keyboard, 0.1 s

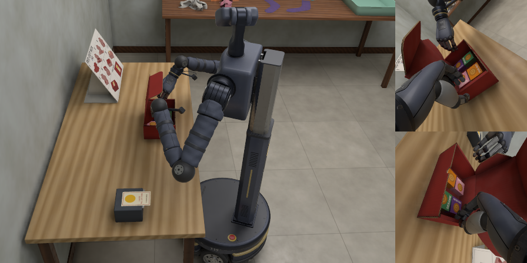R -138 1198 1772, -39 92 11, -28 0 -96, 0, tips 6 43 122, 21 50 126, 4 55 125, -13 47 122, -27 49 110. L -132 1163 1519, -10 99 12, 1 12 -99, 30, tips 15 -24 125, 21 -70 126, 4 -69 125, -12 -69 121, -27 -72 109. Base. Camera 2069, 3 62 78, 100 -4 0

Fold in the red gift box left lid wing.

L> d3 f10 w6 k2 q1 j1
